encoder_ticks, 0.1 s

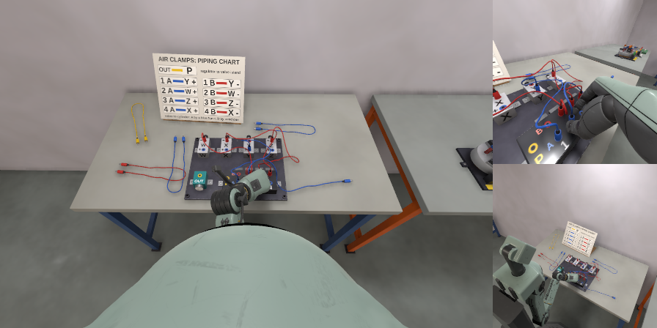R joints -11 -12 128 -32 -79 82, 522 -12 78, 47 17 -87, 41 -91 4, 5, tips 19 40 149, 21 74 150, 8 52 87, -13 49 77. Torso joints 703. Base. Head 0 56. Camera 101 0 811, 56 0 -83, 0 -100 0
1921,1906,3499,1681,1154,2982,5,19,40,149,21,74,150,8,52,87,-13,49,77,703,0,0,2048,2049,2685

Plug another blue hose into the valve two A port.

1919,1909,3497,1680,1153,2983,0,19,44,149,21,70,150,7,53,90,-13,48,80,703,0,0,2048,2049,2685
